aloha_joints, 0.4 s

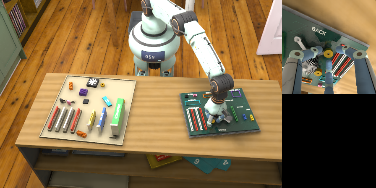R joints -27 66 42 -3 69 115, 615 315 58, 0 -2 -100, 5 -100 2, 38, tips 0 -27 147, 24 13 147, -23 13 147. Torso joints 320. Base. Camera 1474 85 1176, -67 -9 -74, -8 100 -4
[-0.475, 1.152, 0.736, -0.049, 1.198, 2.010, 0.27, 0.000, -0.027, 0.147, 0.024, 0.013, 0.147, -0.023, 0.013, 0.147, 0.320, 0.000, 0.000, 0.000]

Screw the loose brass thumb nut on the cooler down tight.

[-0.475, 1.159, 0.738, -0.044, 1.186, 1.771, 0.27, 0.000, -0.028, 0.147, 0.024, 0.013, 0.147, -0.023, 0.013, 0.147, 0.320, 0.000, 0.000, 0.000]
